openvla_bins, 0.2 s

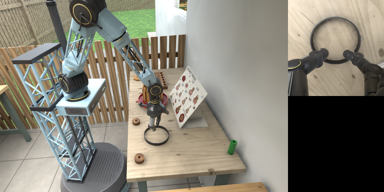R 73 180 1070, 6 83 56, 45 -52 73, 32, tips 0 -29 175, 30 122 159, 0 27 178, -30 125 157. Base. Camera 829, -6 -84 -54

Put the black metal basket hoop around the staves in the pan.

128 128 128 128 128 128 81 128 117 131 128 128 128 128 139 131 128 127 128 128 128 128
